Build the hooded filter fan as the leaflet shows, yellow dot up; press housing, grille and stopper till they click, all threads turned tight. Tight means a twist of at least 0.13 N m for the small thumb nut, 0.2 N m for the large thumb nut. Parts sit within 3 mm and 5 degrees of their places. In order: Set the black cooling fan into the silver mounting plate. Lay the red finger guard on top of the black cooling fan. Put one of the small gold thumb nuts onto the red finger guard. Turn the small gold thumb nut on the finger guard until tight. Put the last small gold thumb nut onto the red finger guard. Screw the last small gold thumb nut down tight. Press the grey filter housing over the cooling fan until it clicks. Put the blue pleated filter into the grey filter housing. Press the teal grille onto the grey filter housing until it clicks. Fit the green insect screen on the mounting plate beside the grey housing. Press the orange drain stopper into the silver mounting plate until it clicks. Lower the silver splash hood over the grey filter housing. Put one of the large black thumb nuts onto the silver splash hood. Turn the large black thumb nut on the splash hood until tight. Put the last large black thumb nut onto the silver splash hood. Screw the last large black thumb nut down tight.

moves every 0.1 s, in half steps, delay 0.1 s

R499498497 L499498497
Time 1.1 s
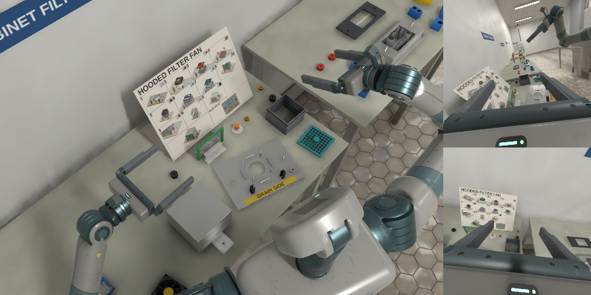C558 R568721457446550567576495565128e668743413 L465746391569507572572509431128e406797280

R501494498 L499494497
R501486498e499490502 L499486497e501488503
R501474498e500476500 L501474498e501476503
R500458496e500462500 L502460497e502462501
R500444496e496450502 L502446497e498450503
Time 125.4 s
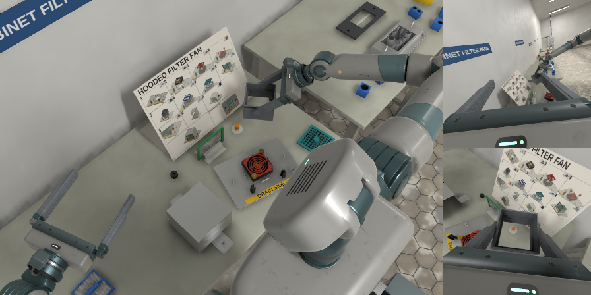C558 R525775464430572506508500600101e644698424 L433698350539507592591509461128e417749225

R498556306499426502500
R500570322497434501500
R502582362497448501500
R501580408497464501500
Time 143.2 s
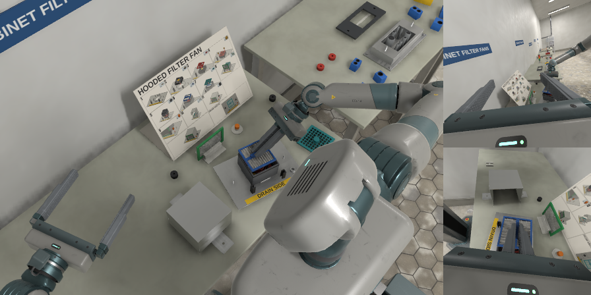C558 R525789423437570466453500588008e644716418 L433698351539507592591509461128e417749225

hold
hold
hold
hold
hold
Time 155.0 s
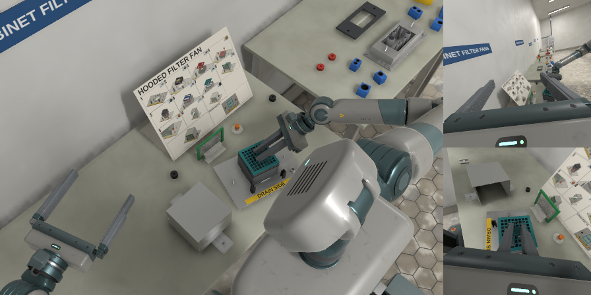C558 R526794424431571484477500597020e649721409 L433699350539507592591509461128e418749225

R501508498
hold
R501498498
hold
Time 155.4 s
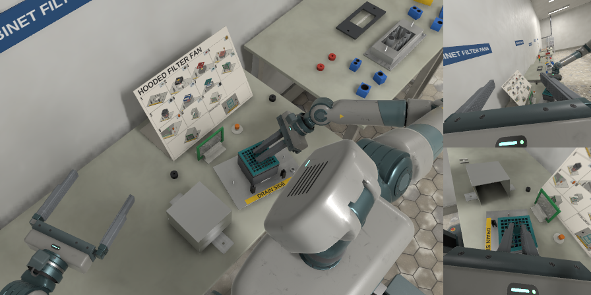C558 R526795424431570484477500597020e649722409 L433698350539507592591510461128e418749225

hold
hold
hold
hold
R501500498
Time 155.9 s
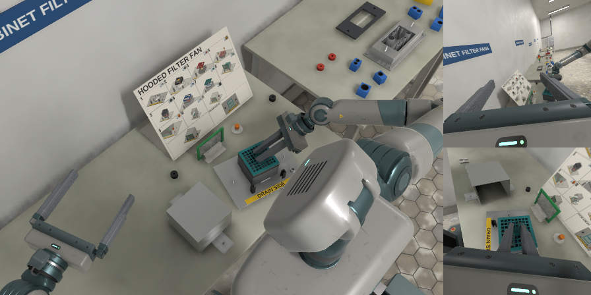C558 R526795424431571484477500597020e649721409 L433699350539507592591509461128e417749225

R501506498
R501510498
R501514498
R501520498
R501524498
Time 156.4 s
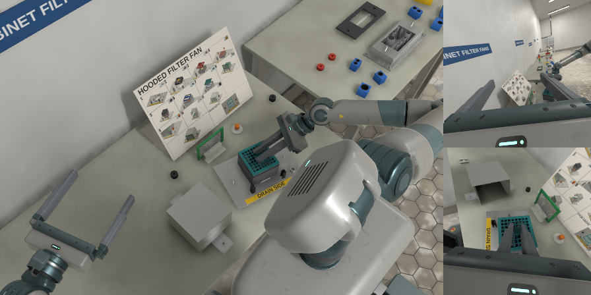C558 R526795424431570484477500597020e649722409 L433698350539507592591510461128e418749225

R501528498
R501534498
R501538498
R501542498
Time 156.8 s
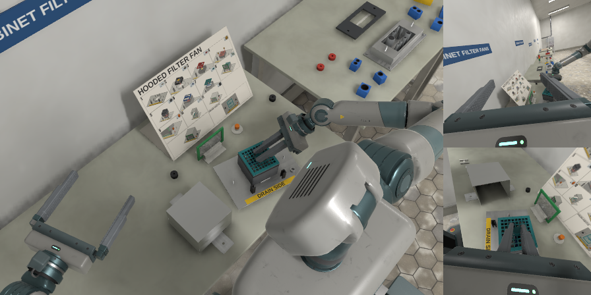C558 R526795424430570484477499597020e649722408 L433698350539507592591510461128e418749225

R499502502500500500500
R500502500499500497500
hold
hold
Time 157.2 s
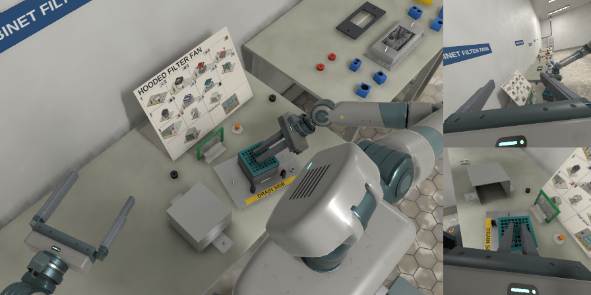C558 R526795424429569484477499597020e650722408 L433699350539507592591509461128e418750225

hold
hold
R500500500499500497500
R500498500
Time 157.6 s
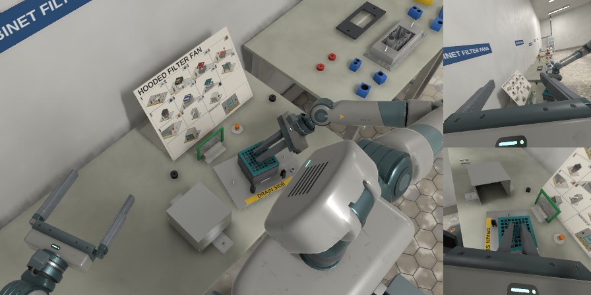C558 R526795424430570484477499597020e649722408 L433698350539507592591509461128e417749225

R500496500
R500494500 L501500498
R500492500
R500490500500502500500
